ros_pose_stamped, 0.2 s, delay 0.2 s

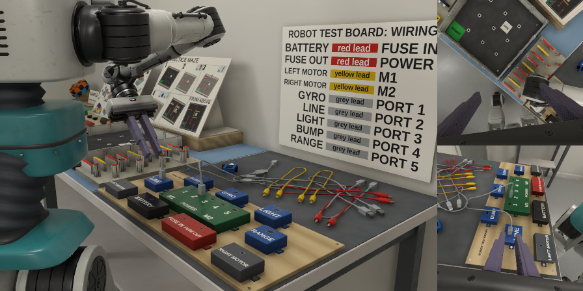R 284 -229 92, -53 -47 -71, -66 75 0, 21. L 439 -43 330, 0 0 -100, 0 -100 0, 128. Base. Camera -709 -447 364, 97 4 -25, 4 -100 0
right_pose: {position: {x: 0.2840, y: -0.2292, z: 0.0918}, orientation: {x: 0.323, y: -0.865, z: 0.136, w: 0.359}}
right_gripper: {position: 0.0208}
left_pose: {position: {x: 0.4389, y: -0.0426, z: 0.3303}, orientation: {x: 1.000, y: 0.001, z: 0.000, w: 0.000}}
left_gripper: {position: 0.1280}
base: {forward: 0.0000, left: 0.0000, turn_left: 0.000}

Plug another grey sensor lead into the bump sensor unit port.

right_pose: {position: {x: 0.2875, y: -0.2309, z: 0.0914}, orientation: {x: 0.328, y: -0.864, z: 0.134, w: 0.358}}
left_pose: {position: {x: 0.4389, y: -0.0427, z: 0.3301}, orientation: {x: 1.000, y: 0.001, z: 0.000, w: 0.000}}
